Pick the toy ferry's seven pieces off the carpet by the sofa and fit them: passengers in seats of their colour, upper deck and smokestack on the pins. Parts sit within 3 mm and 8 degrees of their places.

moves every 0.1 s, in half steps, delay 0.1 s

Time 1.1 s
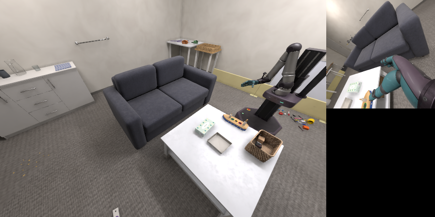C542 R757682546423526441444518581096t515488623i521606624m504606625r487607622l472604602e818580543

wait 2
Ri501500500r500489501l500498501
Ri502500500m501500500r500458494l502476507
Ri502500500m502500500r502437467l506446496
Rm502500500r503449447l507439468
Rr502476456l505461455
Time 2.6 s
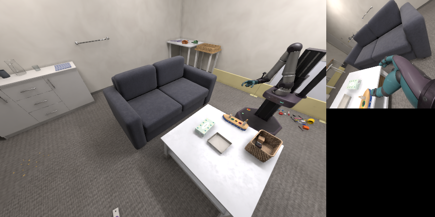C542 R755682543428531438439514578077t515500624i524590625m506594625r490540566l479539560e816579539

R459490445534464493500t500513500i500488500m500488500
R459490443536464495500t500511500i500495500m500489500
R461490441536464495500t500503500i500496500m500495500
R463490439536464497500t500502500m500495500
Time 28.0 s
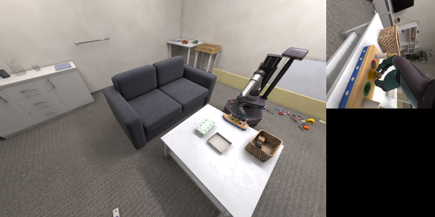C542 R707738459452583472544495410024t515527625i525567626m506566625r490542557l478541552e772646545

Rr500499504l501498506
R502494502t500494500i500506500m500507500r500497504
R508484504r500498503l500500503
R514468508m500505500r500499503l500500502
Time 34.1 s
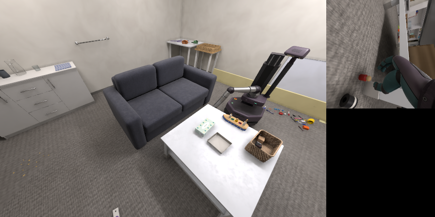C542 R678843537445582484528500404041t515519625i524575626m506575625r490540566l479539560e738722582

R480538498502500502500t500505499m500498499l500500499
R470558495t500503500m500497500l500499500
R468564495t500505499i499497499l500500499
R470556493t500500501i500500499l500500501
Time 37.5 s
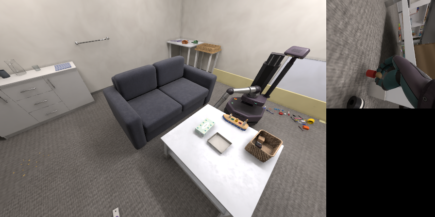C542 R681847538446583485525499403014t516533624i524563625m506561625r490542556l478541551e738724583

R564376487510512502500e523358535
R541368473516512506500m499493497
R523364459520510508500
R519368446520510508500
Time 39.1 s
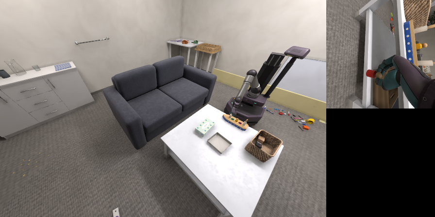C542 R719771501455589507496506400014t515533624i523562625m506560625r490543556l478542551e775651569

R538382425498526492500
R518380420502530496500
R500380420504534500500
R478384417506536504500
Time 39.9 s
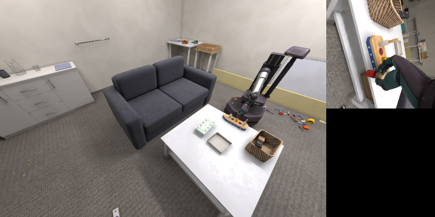C542 R720736477461589524462509408014t515533624i523562625m506560625r490543556l478542551e794644554

R454434393514524520500
R478470391510512522500
R506512400506498520500
R520540424502490516500
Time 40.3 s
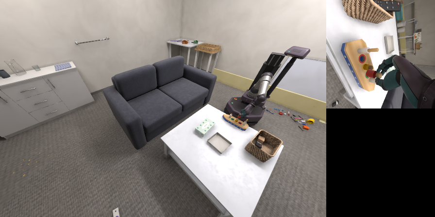C542 R712724461457583537448510415014t515533624i523562625m506560625r490543556l478542551e793652538

R521550452502490512500
R513540476
R506524492
hold
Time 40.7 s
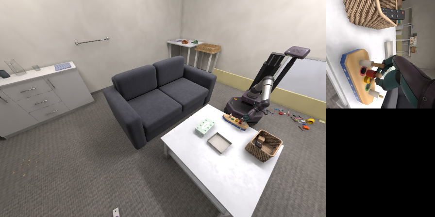C542 R714730451449578536451508413014t515533624i523562625m506560625r490543556l478542551e795657530

R500502502498498500500
R500498502
hold
hold
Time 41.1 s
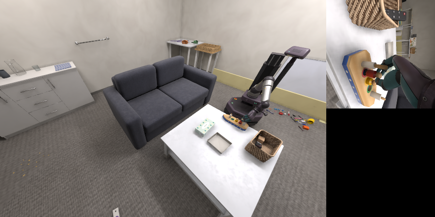C542 R715732450449578535451507413014t515533624i523562625m506560625r490543556l478542551e795658529

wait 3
R500500502
hold
hold
R502500502
R502502502
R502506502
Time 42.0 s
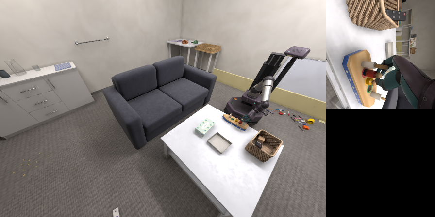C542 R715732450449578535452507413014t515533624i523562625m506560625r490543556l478542551e795657530

R502508502
R502510502
R502508502
R500508500
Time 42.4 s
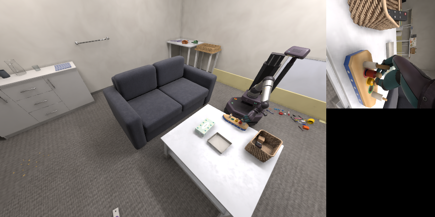C542 R715733451449578535452507413014t515533624i523562625m506560625r490543556l478542551e795658529

R500510500
R500510500
R500510502
R500510502
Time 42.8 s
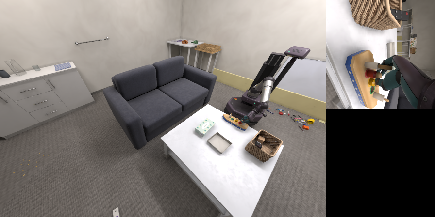C542 R715735450449578535452507413014t515533624i523562625m506560625r490543556l478542551e795658528

R500510502e492506498
R502512502
R500512502
R500510502
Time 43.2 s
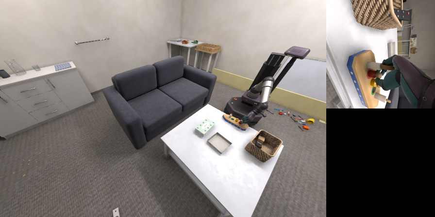C542 R715737450449578535452507413014t515533624i523562625m506560625r490543556l478542551e795659528

hold
hold
Rt500509498i499495499m500495498
Rt500503499i500498499m500498499
Rt500499500i500501500m500501500
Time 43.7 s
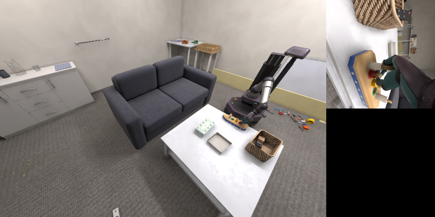C542 R715738450449578535452507413014t515532624i523562625m506560625r490543556l478542551e795659528

Rt500497500i500504500m500503500
Rt500496500i500506500m500505500
Rt501495500i500506500m500507500r500498504l501498502
Ri500502500r500499503l501498505
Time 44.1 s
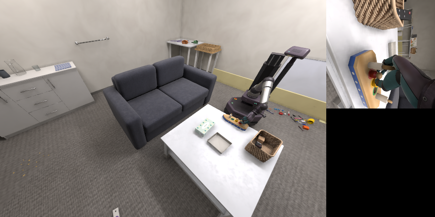C542 R715739450449578535452507413022t514528624i523567625m506565625r490543556l478542551e794659528

Rm500503500r500498507l500499504
R502494500t500499500r500500504l500499503
R504476500i500500501l500500502
R506452498t500493500i500507501m501506500r500500502
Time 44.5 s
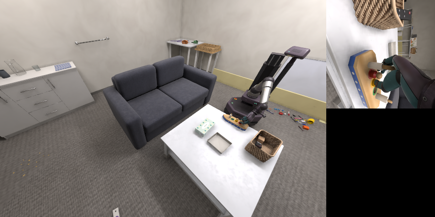C542 R715738451449578535452507413027t515526624i523568625m506569625r490541562l478540556e794659528

R506420496r500500502l501500502
R506402496r500500502
R504420498m500502500r500500502l500500502
R502454500l500500502
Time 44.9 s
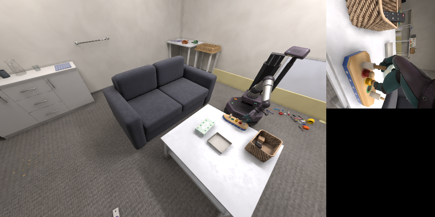C542 R716728450449578535452507413040t515519624i523574626m507574625r490541564l479539558e795657531

Rr500499501
hold
hold
hold
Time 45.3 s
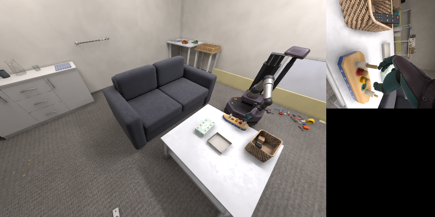C542 R716723450449578535452507413041t515519624i523575626m506575625r490540566l478539560e796656532

R516474520
R533450539
R551426561
R562424575
R572436586
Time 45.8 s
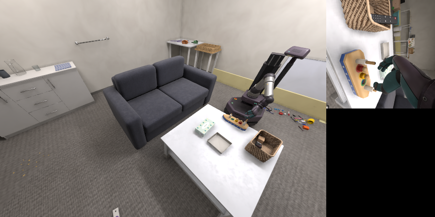C542 R720716454448578535452507413041t515519624i523575626m506575625r490540566l478539560e799651537

R578456594
R576490594
R568518586
R547524559
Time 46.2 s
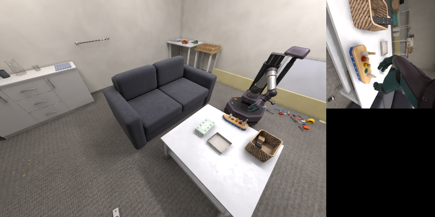C542 R732708469448578534452506413041t515519624i523575626m506575625r490540566l478539560e809641552

R525516533
hold
hold
hold
